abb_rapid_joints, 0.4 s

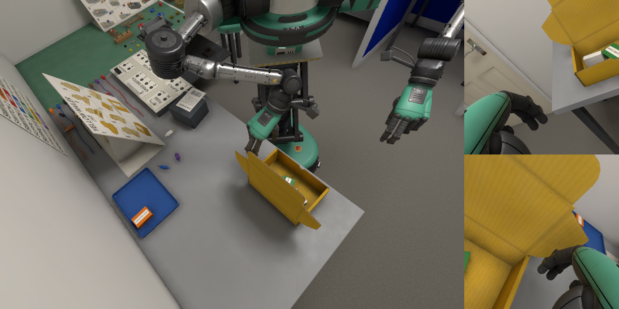R joints 101 34 -106 119 62 -104 137, 432 -121 925, 1 0 -100, 61 -79 1, 77, tips 15 1 124, 24 92 126, 6 93 126, -10 40 66, -22 39 60. L joints 36 90 -38 132 68 -40 23, 439 242 966, 13 -6 -99, -88 46 -15, 60, tips 15 -9 124, 24 -84 125, 6 -84 125, -10 -40 66, -22 -39 60. Torso joints 266. Base. Camera 810 -163 1559, -49 -9 -87, 3 99 -12
T_ROB_R: MoveAbsJ [100.7,34.0,-106.4,119.0,61.5,-103.9,137.3], vmax, fine, tool0;
T_ROB_R: g_MoveTo 76.9;
T_ROB_R: Set_thumb [14.9,0.6,124.3];
T_ROB_R: Set_index [23.6,92.4,125.5];
T_ROB_R: Set_middle [5.9,92.7,125.7];
T_ROB_R: Set_ring [-9.8,40.2,66.0];
T_ROB_R: Set_little [-21.5,38.9,59.6];
T_ROB_L: MoveAbsJ [35.9,90.1,-38.5,132.2,67.8,-40.4,23.2], vmax, fine, tool0;
T_ROB_L: g_MoveTo 59.8;
T_ROB_L: Set_thumb [15.0,-9.3,124.3];
T_ROB_L: Set_index [23.9,-84.1,125.3];
T_ROB_L: Set_middle [6.2,-84.0,125.4];
T_ROB_L: Set_ring [-10.0,-39.8,66.4];
T_ROB_L: Set_little [-21.6,-38.6,59.6];
Set_torso [266.1];
Set_base [0.0,0.0,0.0];

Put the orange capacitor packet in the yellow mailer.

T_ROB_R: MoveAbsJ [104.2,51.7,-110.6,130.1,57.2,-101.2,128.8], vmax, fine, tool0;
T_ROB_R: g_MoveTo 76.7;
T_ROB_R: Set_thumb [15.0,1.5,124.2];
T_ROB_R: Set_index [23.5,92.2,125.4];
T_ROB_R: Set_middle [5.9,92.0,125.6];
T_ROB_R: Set_ring [-9.6,39.9,65.7];
T_ROB_R: Set_little [-20.6,39.2,59.2];
T_ROB_L: MoveAbsJ [36.0,90.0,-38.4,132.1,67.7,-40.7,23.1], vmax, fine, tool0;
T_ROB_L: g_MoveTo 59.7;
T_ROB_L: Set_thumb [15.1,-9.7,124.3];
T_ROB_L: Set_index [23.9,-83.7,125.3];
T_ROB_L: Set_middle [6.1,-83.7,125.5];
T_ROB_L: Set_ring [-10.0,-40.0,66.3];
T_ROB_L: Set_little [-21.2,-39.1,59.3];
Set_base [-0.1,-0.1,0.0];
